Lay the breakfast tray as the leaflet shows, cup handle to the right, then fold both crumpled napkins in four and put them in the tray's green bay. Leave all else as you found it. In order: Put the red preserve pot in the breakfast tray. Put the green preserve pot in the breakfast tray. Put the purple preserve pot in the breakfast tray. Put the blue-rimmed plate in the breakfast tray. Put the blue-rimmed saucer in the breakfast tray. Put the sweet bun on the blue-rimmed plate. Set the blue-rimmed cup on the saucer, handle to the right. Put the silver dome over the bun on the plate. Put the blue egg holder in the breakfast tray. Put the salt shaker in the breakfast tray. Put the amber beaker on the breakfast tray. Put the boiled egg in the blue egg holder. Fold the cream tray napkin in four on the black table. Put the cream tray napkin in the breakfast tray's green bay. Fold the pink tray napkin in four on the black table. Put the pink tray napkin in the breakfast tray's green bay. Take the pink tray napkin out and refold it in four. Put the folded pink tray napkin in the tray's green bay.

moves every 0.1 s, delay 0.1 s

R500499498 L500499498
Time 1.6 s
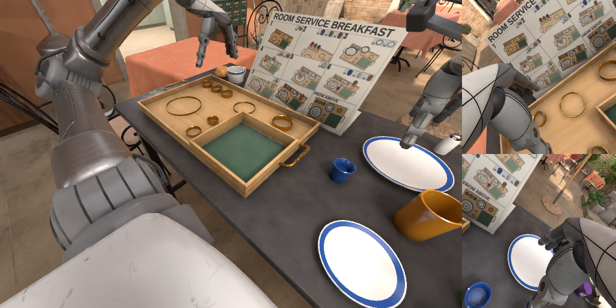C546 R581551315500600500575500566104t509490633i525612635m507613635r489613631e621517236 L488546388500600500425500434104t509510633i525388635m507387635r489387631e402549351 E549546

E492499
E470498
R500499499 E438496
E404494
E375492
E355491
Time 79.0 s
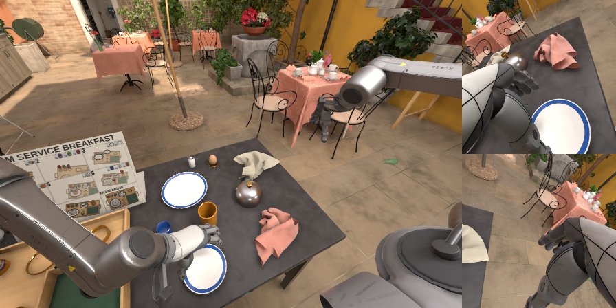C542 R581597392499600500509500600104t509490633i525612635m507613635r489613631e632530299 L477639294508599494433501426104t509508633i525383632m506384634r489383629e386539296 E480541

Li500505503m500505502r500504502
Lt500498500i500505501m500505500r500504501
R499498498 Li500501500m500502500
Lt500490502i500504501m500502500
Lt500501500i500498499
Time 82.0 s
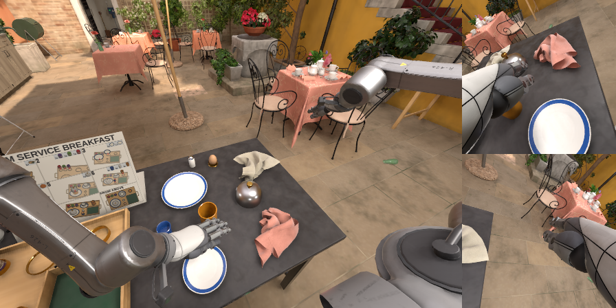C542 R581598392499600500509500600038t530604602i528653608m505665611r481656606e632530298 L477640293508600494433500426038t531393599i529345604m505334610r481344605e386539296 E480541

R499483499i500500499e499486503 L500484498e500484500
R500475499i501504495e499480502 L500476498e500477500
R500472498e499480502 L499473498t500499500e500474499
R499473498e500480502 L499473499e499473499
R499476498e499479503 L500476499t500499500e500476500
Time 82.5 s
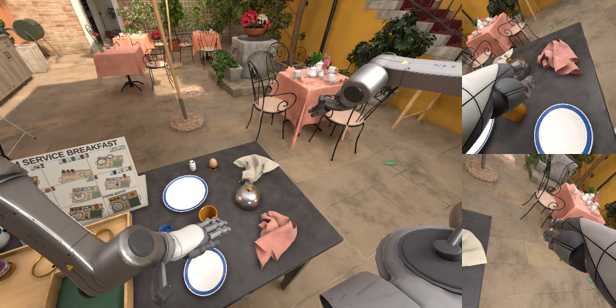C542 R581596392499600500509500600038t530604601i529652609m505665610r481657605e632530298 L477638293507600494433500426040t530395601i529345604m505334610r481344605e386537295 E480541

R499477499e499479503 L500478499e500478500
R499480499e499481503 L499481499e500481501
R499487499e499485504 L499488498e500488501
R500495498 Le501497501
hold
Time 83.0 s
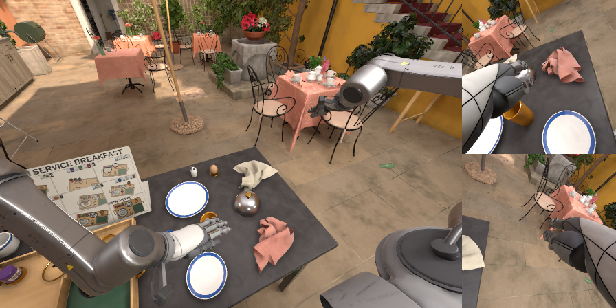C542 R581598392499600500509500600038t530604601i529652609m505665610r481657605e632530299 L477640293508600494433500426039t531395601i529345604m505334610r481344605e386539296 E480541

hold
hold
R499498498
L500498499501501499500
L504496500502504499500
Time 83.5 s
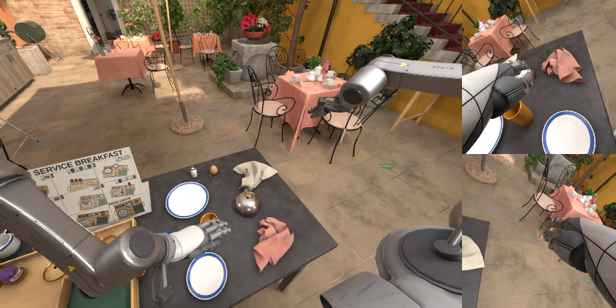C542 R581598392499600500509500600038t530604601i529652609m505665610r481657605e632530298 L477639293508600494433501426040t531395601i529345604m505334610r481344605e385539295 E480541

L510494502505510498500
L517489505510518496500e497507497
L523485507515525495500e490512495
L526480509521530494500e489515494
L526477512527535495500e486516493
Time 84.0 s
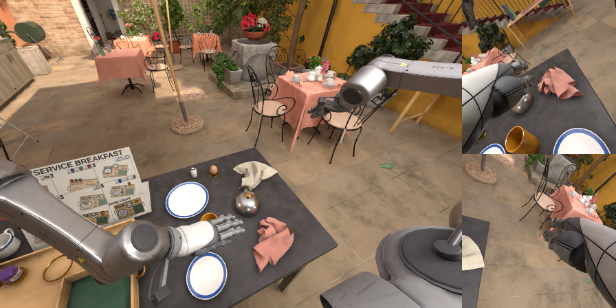C542 R581598392499600500509500600038t530604601i529652609m505665610r481657605e632530298 L487633297515598511412518455040t531395601i529345604m505334610r481344605e384542295 E480541

L524474515535539496500e484518491
L520474518542542498500e484522489
Re499502503 L514474521548544501500e482524487
L507477525554543505500e482526486
L499482530558541509500
